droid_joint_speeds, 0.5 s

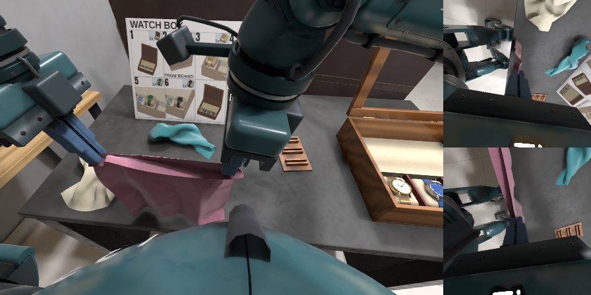R joints 102 19 -70 123 -71 92 18, 263 11 218, 0 20 -98, 100 1 0, 2. L joints 102 71 -66 138 -56 98 161, 262 213 219, 0 -21 -98, 100 -4 0, 2. Torso joints 255. Base. Head 6 49. Camera 107 8 430, 66 7 -75, 10 -100 0

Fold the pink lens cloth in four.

[-0.11, 0.04, -0.11, -0.06, -0.15, -0.03, -0.15, 1.00, -0.15, -0.03, -0.10, -0.07, -0.22, -0.07, -0.11, 0.98, 0.000, 0.000, 0.000, 0.000, 0.00, 0.00]
